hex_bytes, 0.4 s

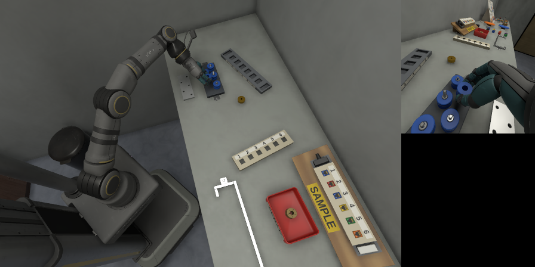R -52 682 577, 51 84 15, 28 0 -96, 23, tips 14 20 104, 18 55 106, 4 56 105. Base. Camera 1536, -11 90 43, 99 12 0

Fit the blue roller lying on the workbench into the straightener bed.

800831802800800800E65800800800800800800800800800800800800
